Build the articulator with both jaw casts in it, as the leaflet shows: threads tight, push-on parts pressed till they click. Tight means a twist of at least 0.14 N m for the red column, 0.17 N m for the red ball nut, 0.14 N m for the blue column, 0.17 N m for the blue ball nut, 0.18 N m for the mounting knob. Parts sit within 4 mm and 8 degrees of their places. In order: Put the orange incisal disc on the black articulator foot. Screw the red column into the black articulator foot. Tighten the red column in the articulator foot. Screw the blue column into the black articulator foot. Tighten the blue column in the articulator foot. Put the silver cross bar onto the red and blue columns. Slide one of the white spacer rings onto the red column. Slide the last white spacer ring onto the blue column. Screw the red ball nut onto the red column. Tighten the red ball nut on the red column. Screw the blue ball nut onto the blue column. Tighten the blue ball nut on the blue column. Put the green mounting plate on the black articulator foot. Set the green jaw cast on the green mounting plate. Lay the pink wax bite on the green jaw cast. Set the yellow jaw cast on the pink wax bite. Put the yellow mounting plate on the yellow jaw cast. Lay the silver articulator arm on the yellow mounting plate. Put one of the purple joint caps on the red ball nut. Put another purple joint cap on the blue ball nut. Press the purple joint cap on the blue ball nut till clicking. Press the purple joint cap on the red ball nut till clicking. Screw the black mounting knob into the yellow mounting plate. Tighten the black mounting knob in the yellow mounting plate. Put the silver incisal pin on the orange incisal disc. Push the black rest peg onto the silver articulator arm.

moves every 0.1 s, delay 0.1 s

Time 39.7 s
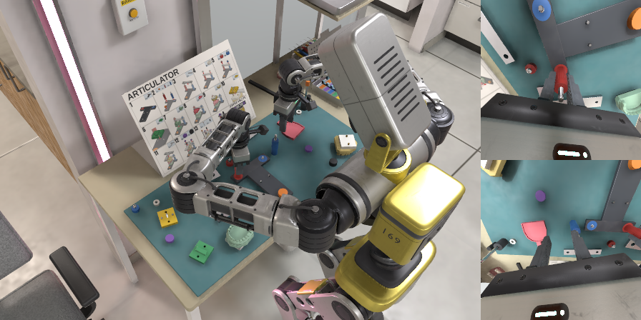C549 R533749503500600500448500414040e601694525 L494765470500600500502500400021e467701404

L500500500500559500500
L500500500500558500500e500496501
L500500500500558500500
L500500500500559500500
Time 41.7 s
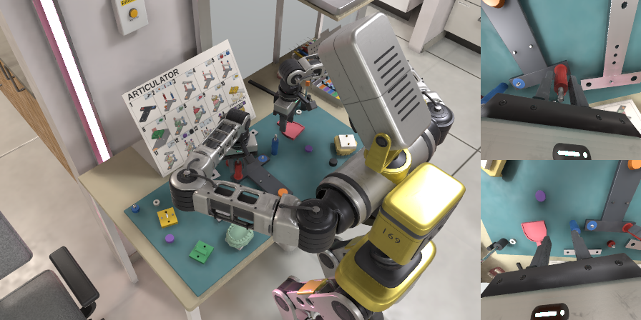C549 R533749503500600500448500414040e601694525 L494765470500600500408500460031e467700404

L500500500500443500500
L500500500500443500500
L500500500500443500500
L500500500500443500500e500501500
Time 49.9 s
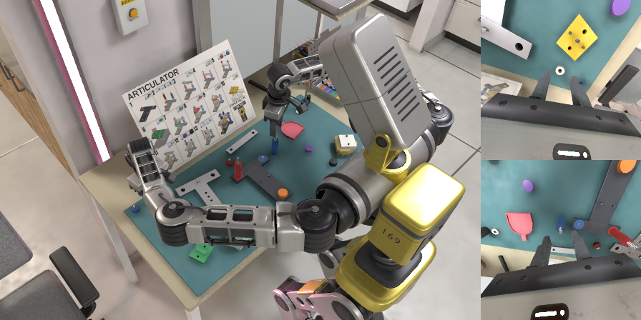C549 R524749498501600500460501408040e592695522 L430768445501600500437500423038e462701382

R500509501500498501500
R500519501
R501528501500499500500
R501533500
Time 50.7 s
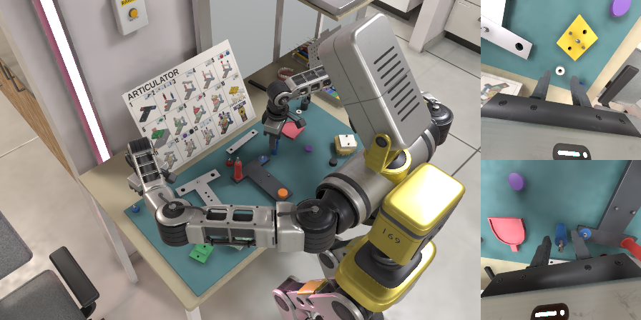C549 R524767498500600500462500407040e592703521 L430768445500600500437500423038e462701382

R500504500
R500501500
hold
R500499500500500500460
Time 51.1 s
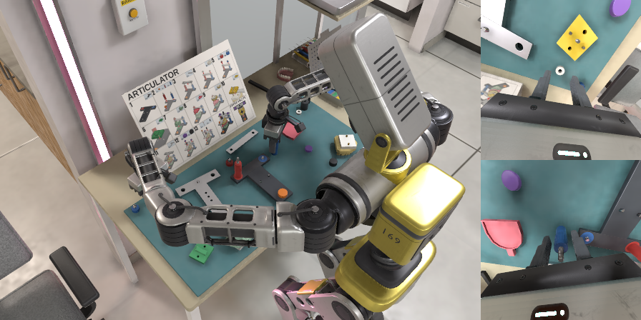C549 R524769498500600500462500407040e592704521 L430768445500600500437500423038e462701382

hold
R500500500
hold
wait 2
R500493500
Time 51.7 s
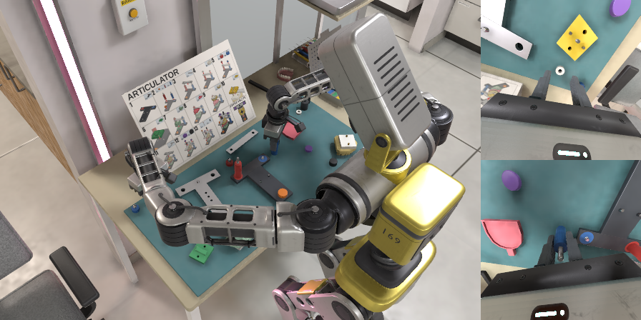C549 R524769498500600500462500407021e592704521 L430768445500600500437500423038e462701382

R500486500500499500500
R499482499500498500500
R497482497500497500500
R493483494500492500500
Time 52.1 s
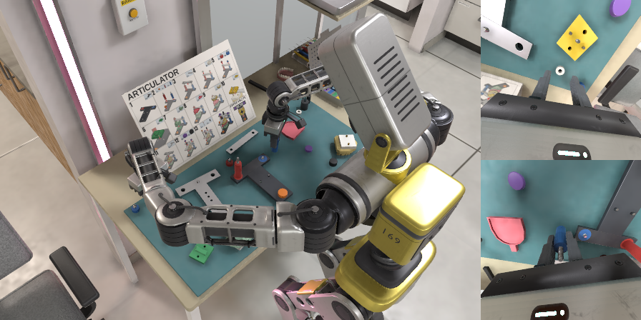C549 R524763498500600500464500407021e592700521 L430768445501600500437500423038e462701382

R489485490500486500500
R486487487500482500500
R486490486500481500500
R488494488500483500500
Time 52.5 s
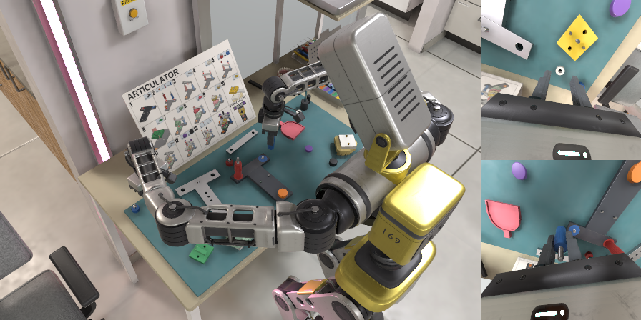C549 R518756493500600500489500401021e586698519 L430768445500600500437500423038e462701382

R491496491500487500500
R492497493500489500500
R493498493500490500500
R495501495500494500500
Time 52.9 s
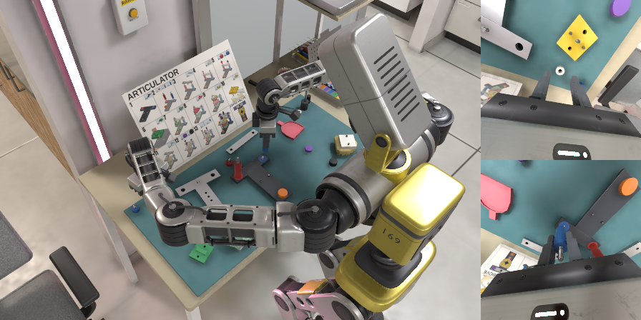C549 R515755490500600500505500400021e581697517 L430768445500600500437500423038e462701382

R498504498500497500500
hold
R500501500
hold
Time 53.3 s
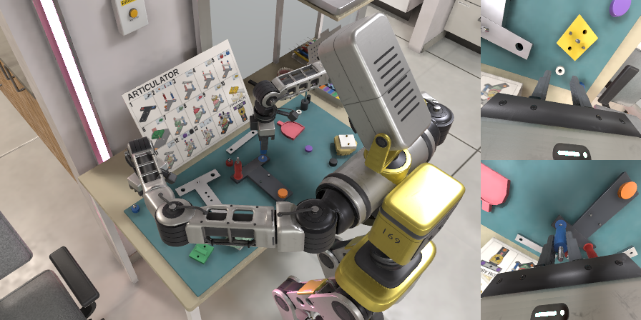C549 R514756489500600500510500400021e581698516 L430768445501600500437500423038e462701382

hold
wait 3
R500507500
R500514500
R500516500
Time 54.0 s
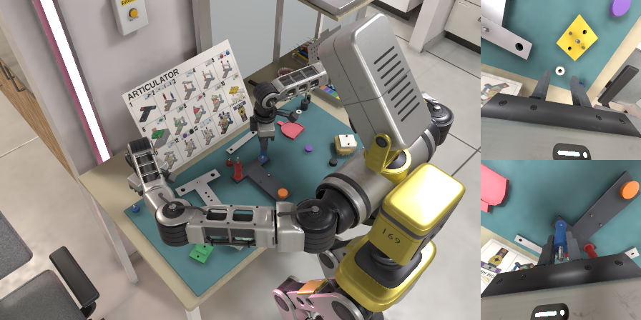C549 R514760489500600500510500400021e581699516 L430768445501600500437500423038e462701382

R500513500
R500509500
R500506500
R500503500
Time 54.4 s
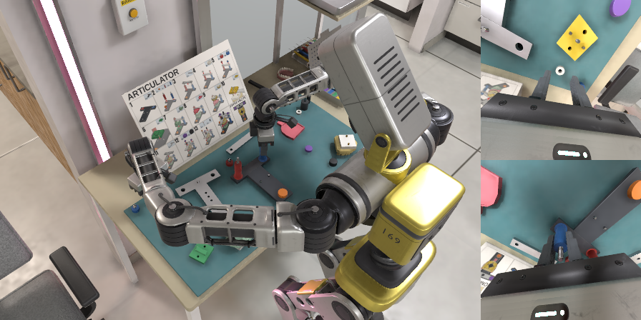C549 R514763489500600500510500400021e580701516 L430768445500600500437500423038e462701382

hold
hold
R500502500500524500500
R500502500500549500500
R500502500500558500500
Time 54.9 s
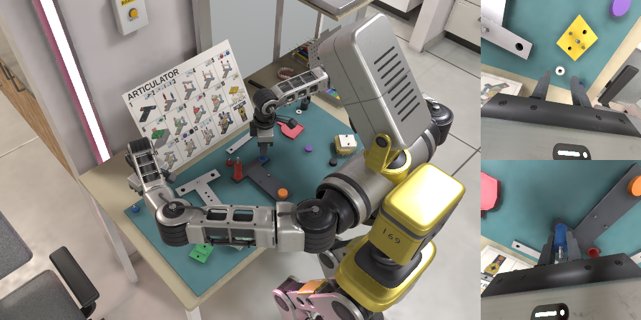C549 R514763489500600500485500401021e580702516 L430768445500600500437500423038e462701382

R500502500500559501500
R500502499500559501500
R500502499500559500500
R500502499500559500500
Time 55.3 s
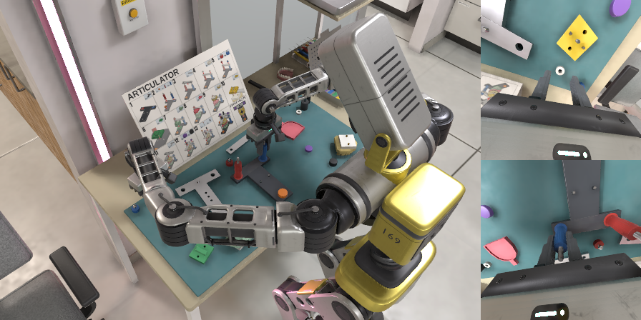C549 R514764489500600500415500448021e581703516 L430768445500600500437500423038e462701382

R500502499500559500500
R500502499500559500500
R499502499500559500500
R499502499500559500500
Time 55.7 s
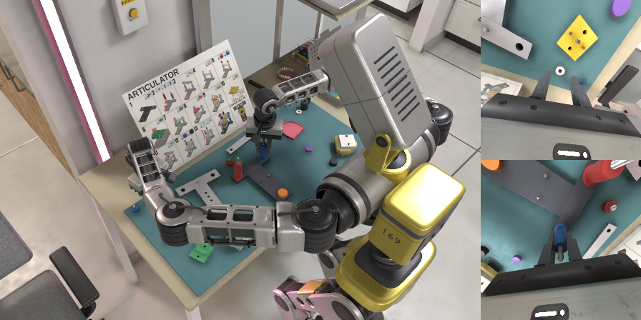C549 R514764489500600500405500533021e581705516 L431768445500600500437500423038e462701382

R499502499500559500500
R499502499500559500500
R499502499500559500500
R499502500500560500500
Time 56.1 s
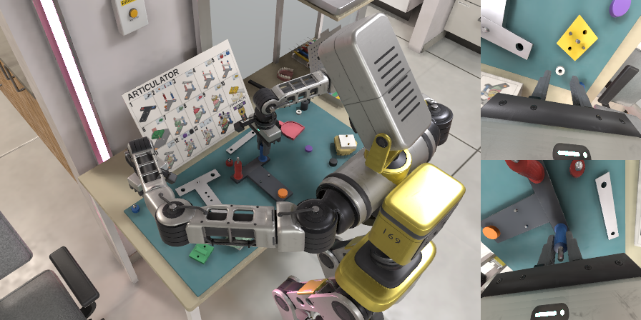C549 R514764489500600500475500597021e581707516 L431768445500600500437500423038e462701382

R499502500500560500500
R499502500500559500500
R499502500500559500500
R499502500500559500500
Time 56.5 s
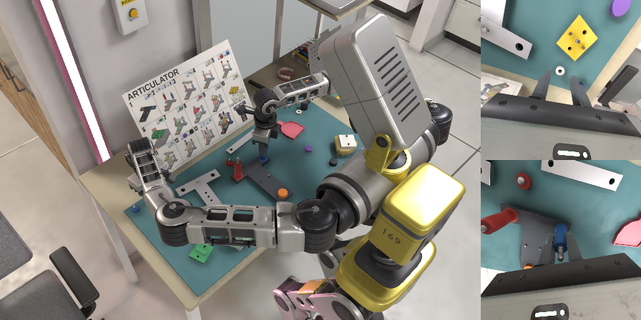C549 R514764489500600500550500587021e582710515 L431768445500600500437500423038e462701382

R499502500500559500500
R499502500500559500500
R499502500500559500500
R499502500500559500500e500503499
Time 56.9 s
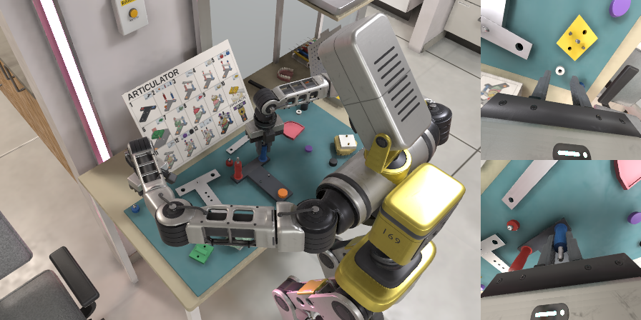C549 R514764489500600500599500517021e582713514 L431768445500600500437500423038e462701382

R499502500500559500500
R500502500500559500500
R500502500500556500500
R500502500500535500500
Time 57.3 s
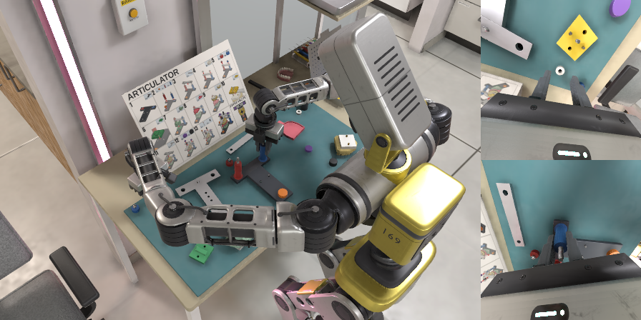C549 R514764489500600500576500435021e582715514 L430768445500600500437500423038e462701382

R500502500500513500500
hold
hold
R500501500500500500510
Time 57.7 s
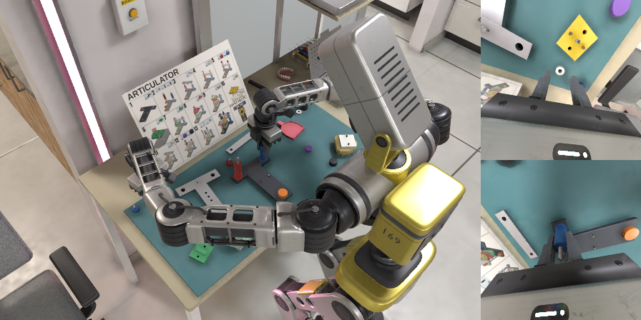C549 R514764489500600500561500421021e582715514 L430768445500600500437500423038e462701382

R500500500500496500500
R500500500500476500500
R500499500500454500500
R500500500500444500500
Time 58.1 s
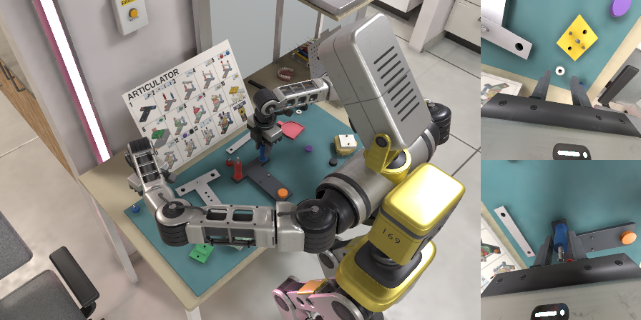C549 R514764489500600500579500438031e582714514 L430768445501600500437500423038e462701382

R500500500500442500500
R500500500500442500500
R500499500500442500500
R500500500500441500500
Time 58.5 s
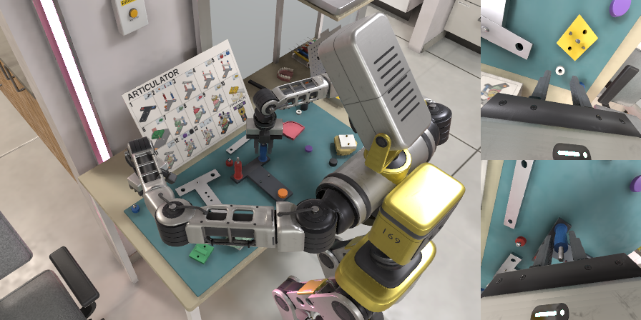C549 R514764488500600500598500520031e581711515 L430768445500600500437500423038e462701382

R500500500500441500500
R500500501500442500500
R500500501500442500500
R500500500500442500500
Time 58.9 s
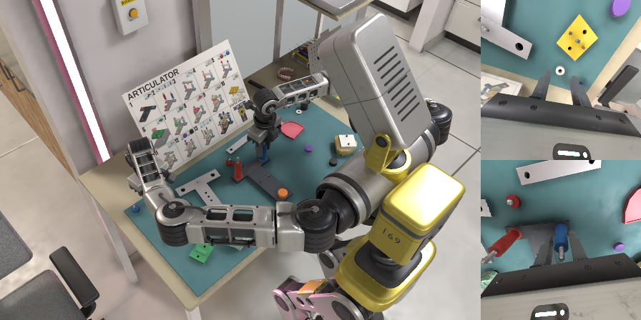C549 R514764489500600500537500593031e581708515 L430768445500600500437500423038e462701382

R500500500500442500500
R500500500500442500500
R500500500500442500500
R500500500500442500500
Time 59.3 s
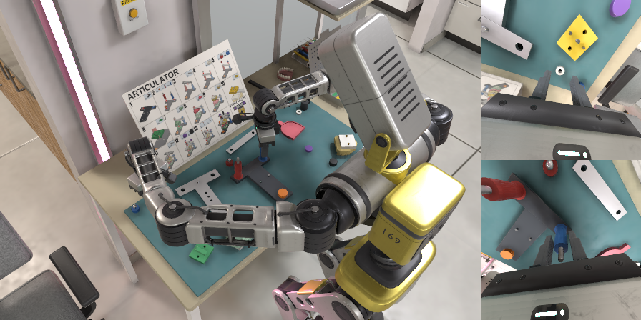C549 R514764489500600500452500588031e581706516 L430768445500600500437500423038e462701382

R500500500500442500500
R500500500500442500500
R500500500500442500500
R500500500500442500500
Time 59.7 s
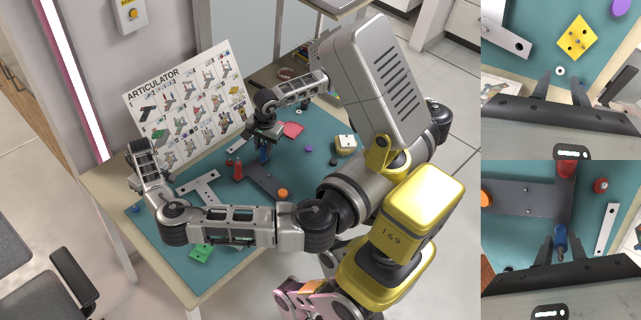C549 R514764489500600500405500530031e581704516 L430768445501600500437500423038e462701382

R500500500500441500500
R500500500500441500500
R500500500500442499500
R500500500500442499500
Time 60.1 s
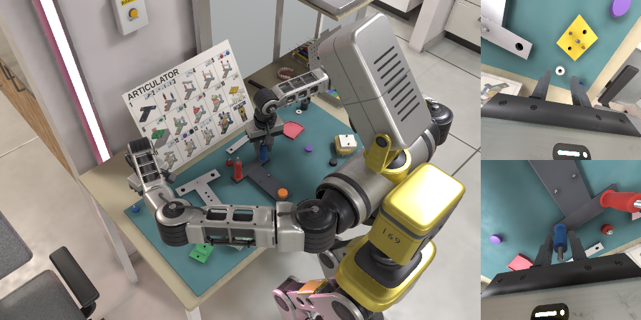C549 R514764489500600500416500445031e581702516 L430768445501600500437500423038e462701382

R500500500500442500500
R500500500500442500500
R500500500500446500484
R500500500500466500500
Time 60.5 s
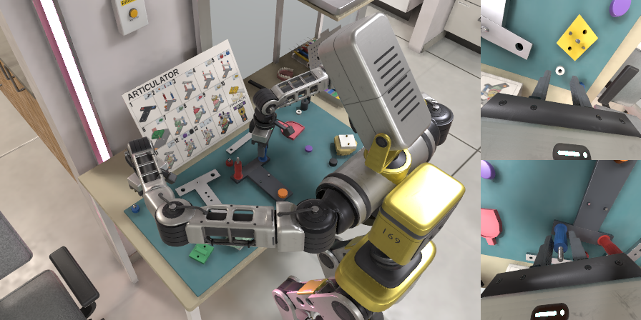C549 R514764489500600500488500401030e581701516 L430768445500600500437500423038e462701382

R500500500500488500500
R500500500500498500500
R500500500500504500492
R500500500500525500500
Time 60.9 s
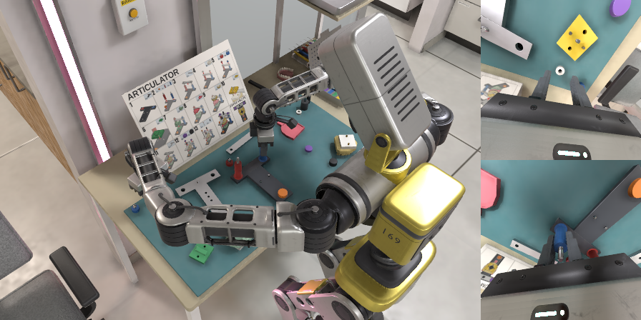C549 R514764489500600500506500400021e581701516 L430768445501600500437500423038e462701382

R500500500500547500500
R500500500500556500500
R500500500500558500500
R500500499500559500500
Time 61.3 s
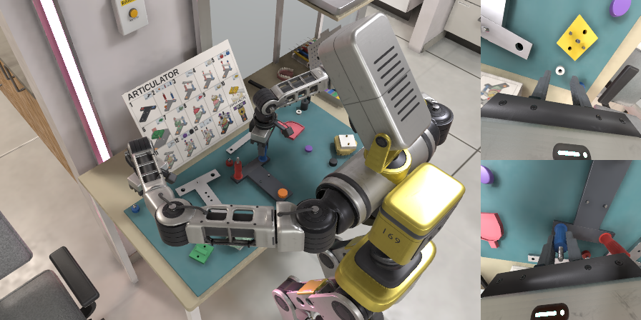C549 R514764489500600500434500425021e581702516 L430768445501600500437500423038e462701382

R500500499500559500500
R500500499500558500500
R500500499500558500500
R500500499500559500500
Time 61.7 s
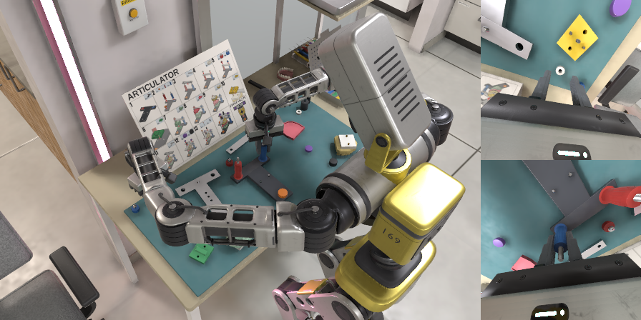C549 R514764489500600500400500492021e581704516 L430768445500600500437500423038e462701382

R499500499500559500500
R499500499500559500500
R499500499500559500500
R499500499500558500500
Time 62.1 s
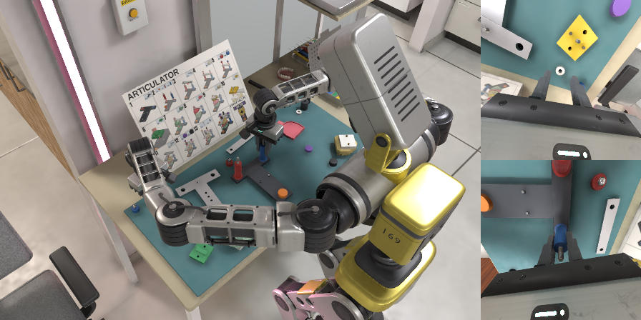C549 R514764489500600500431500573021e581706516 L431768445500600500437500423038e462701382

R499500499500558500500
R499500500500559500500
R499500500500559500500
R499500500500558500500
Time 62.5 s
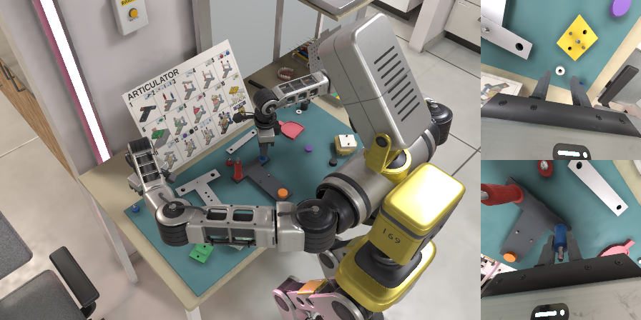C549 R514764489500600500512500599021e581708515 L430768445500600500437500423038e462701382

R499500500500558500500
R499500500500559500500
R499500500500559500500
R499500500500559500500
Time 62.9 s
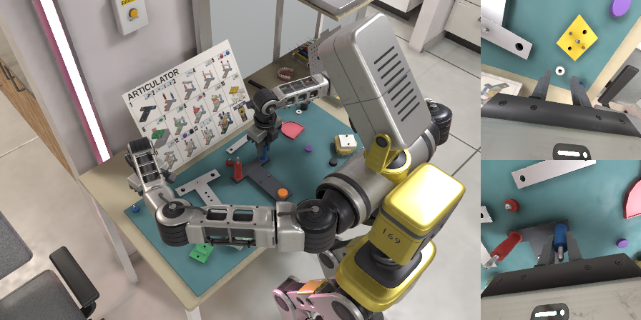C549 R514764489500600500584500554021e582711515 L430768445500600500437500423038e462701382

R499500500500559500500
R499500500500559500500
R499500500500558500500
R500500500500558500500
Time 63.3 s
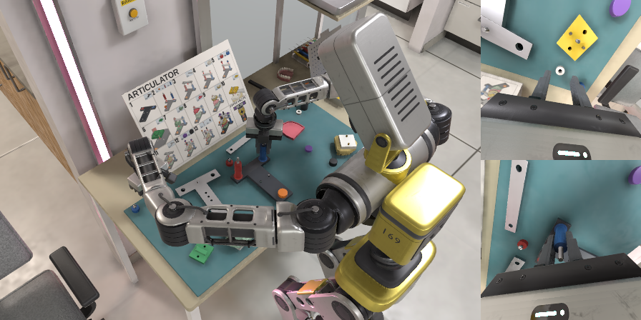C549 R514764489500600500595500469021e582714514 L430768445500600500437500423038e462701382

R500500500500555500500
R500500500500534500500
R500500500500512500500
hold
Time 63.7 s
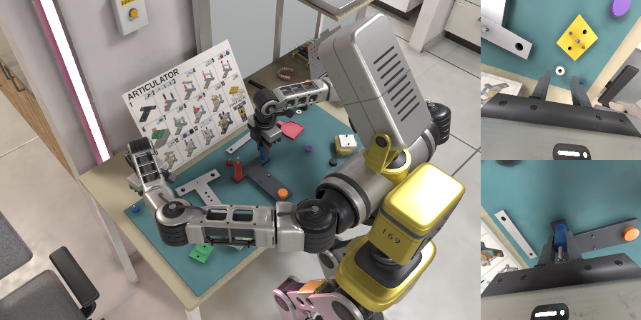C549 R514764489500600500558500419021e582716513 L430768445501600500437500423038e462701382

hold
R500500500500500500510
hold
hold
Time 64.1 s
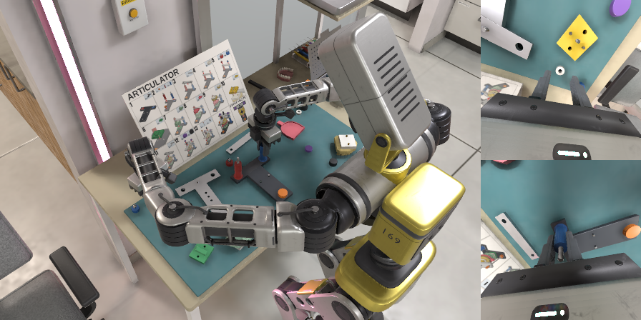C549 R514764489500600500558500418031e582716513 L430768445500600500437500423038e462701382

hold
R500500500500496500500
R500500500500476500500
R500500500500453500500
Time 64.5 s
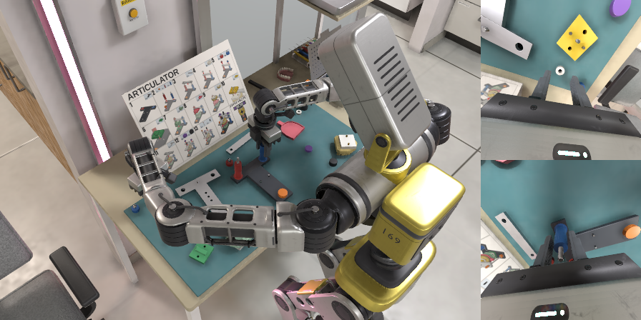C549 R514764489500600500563500423031e582715514 L430768445501600500437500423038e462701382

R500500500500443500500
R500500500500442500500
R500500500500442500500
R500500500500441500500
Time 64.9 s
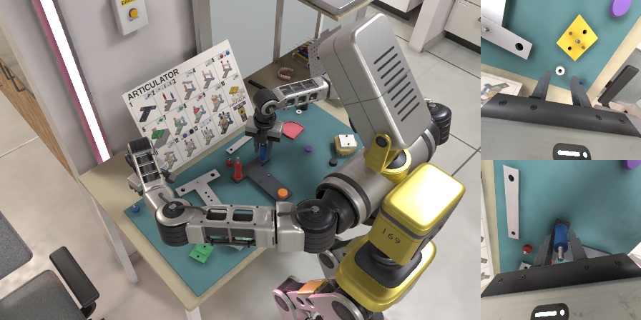C549 R514764489500600500600500495031e582712514 L430768445501600500437500423038e462701382

R500500500500441500500
R500500500500442500500
R500500500500442500500
R500500500500441500500
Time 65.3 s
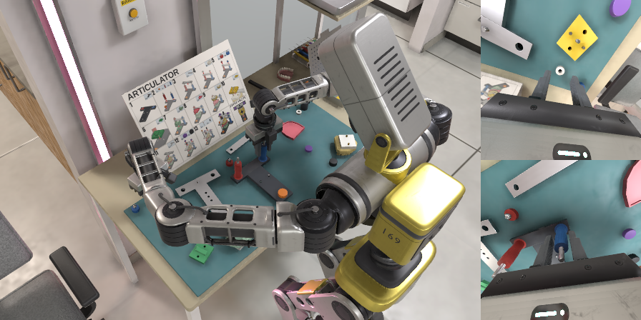C549 R514764489500600500567500574031e581709515 L430768445501600500437500423038e462701382

R500500500500441500500
R500500500500442500500
R500500500500442500500
R500500500500441500500
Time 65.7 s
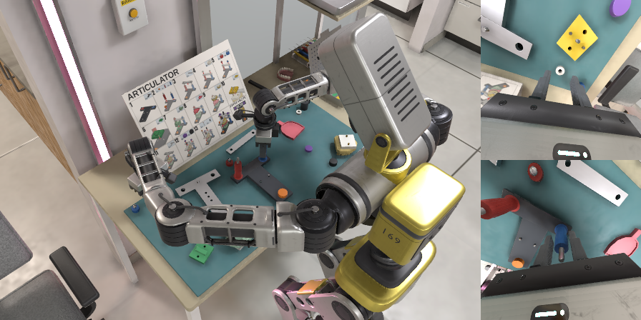C549 R514764489500600500485500599031e581707515 L430768445501600500437500423038e462701382

R500500500500441500500
R500500500500442500500
R500499500499442500500
R500500500499441500500
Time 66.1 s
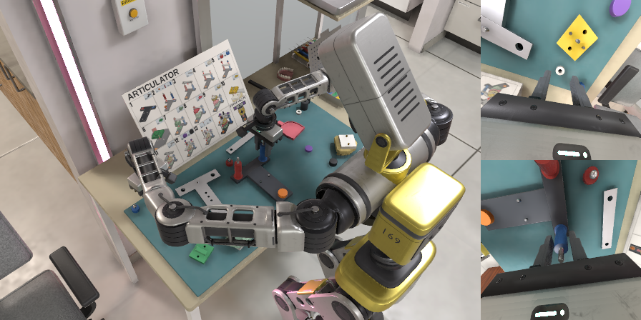C549 R514764488500600500414500551031e581705516 L430768445500600500437500423038e462701382

R500500501500441500500
R500500501500442500500
R500500500500442500500
R500500500500441500500
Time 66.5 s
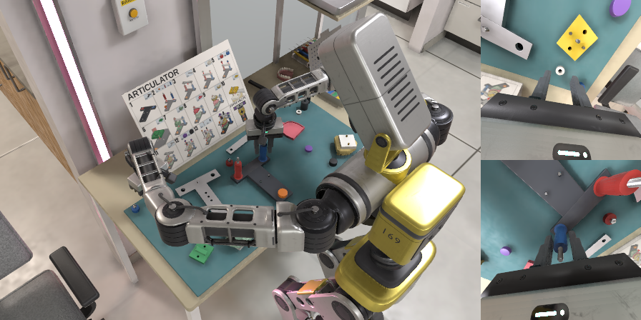C549 R514764489500600500406500467031e581703516 L430768445501600500437500423038e462701382

R500500499500441500500
R500500500500442500500
R500500500500442500500
R500500500500445500484
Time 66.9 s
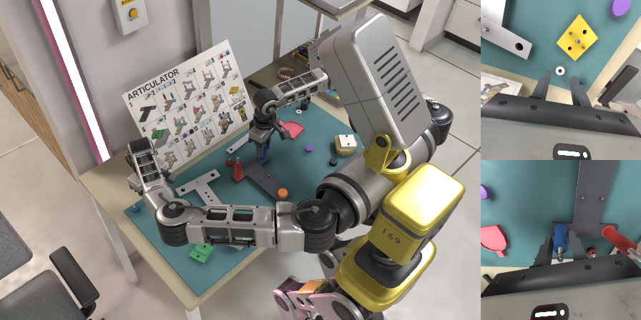C549 R514764489500600500466500406031e581702516 L430768445501600500437500423038e462701382

R500500500500465500500
hold
hold
R500500500500504500500
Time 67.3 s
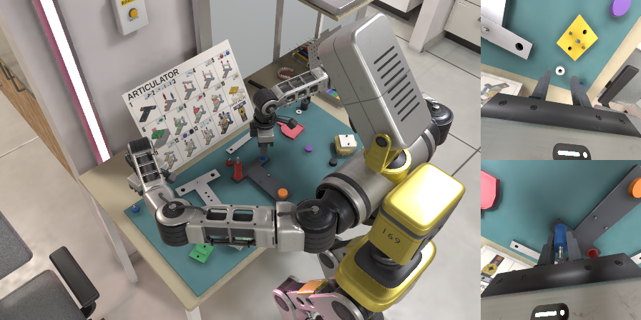C549 R514764489500600500507500400021e581702516 L430768445501600500437500423038e462701382

R500500500500525500492
R500500500500547500500
R500500500500556500500
R500500500500558500500
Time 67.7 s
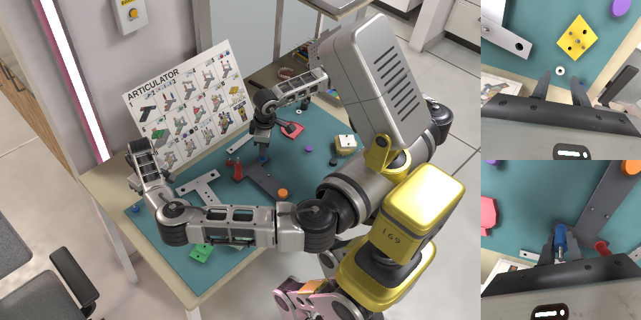C549 R514764489500600500461500408021e581702516 L430768445501600500437500423038e462701382

R500500500500559500500
R500500500500559500500
R500500499500559500500
R500500499500558500500
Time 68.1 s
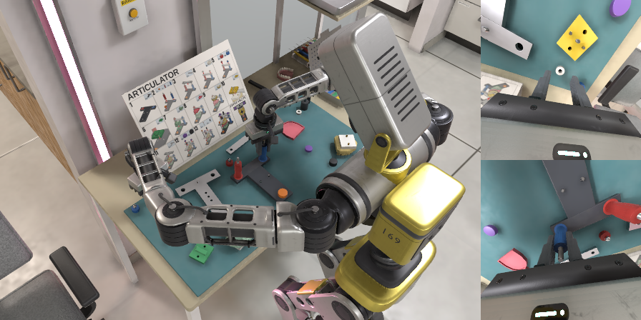C549 R514764489500600500402500482021e581704516 L430768445500600500437500423038e462701382

R500500499500558500500
R500500499500559500500
R499500499500559500500
R499500499500558500500
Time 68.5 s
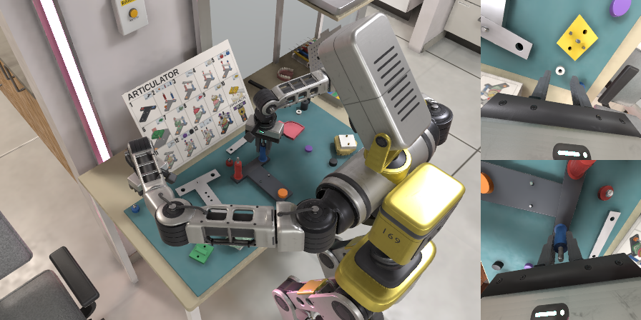C549 R514764489500600500417500556021e581706516 L430768445500600500437500423038e462701382

R499500499500558500500
R499500499500559500500
R499500500500559500500
R499500500500559500500
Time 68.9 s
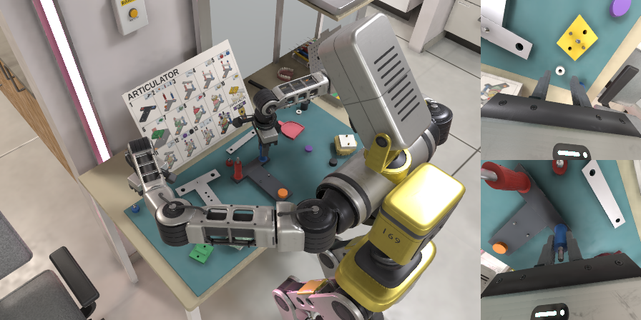C549 R514764489500600500491500600021e581708515 L430768445500600500437500423038e462701382

R499500500500559500500
R499500500500558500500e499502499
R499500500500558500500
R499500500500559500500
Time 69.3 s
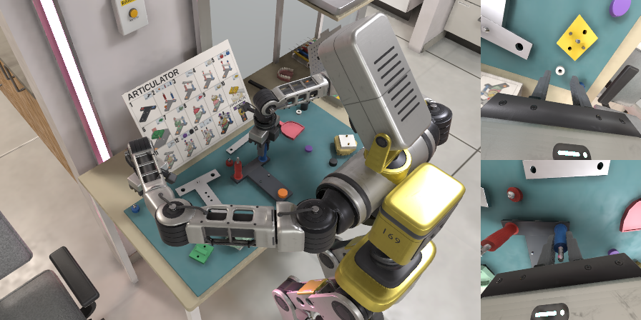C549 R514764489500600500571500571021e581710515 L430768445500600500437500423038e462701382

R499500500500559500500
R499500500500559500500
R499500500500559500500
R499500500500558500500
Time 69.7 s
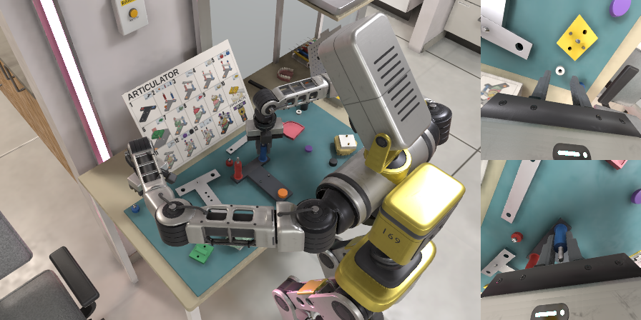C549 R514764489500600500599500490021e581713514 L430768445500600500437500423038e462701382

R500500500500558500500
R500500500500555500500
R500500500500535500500
hold
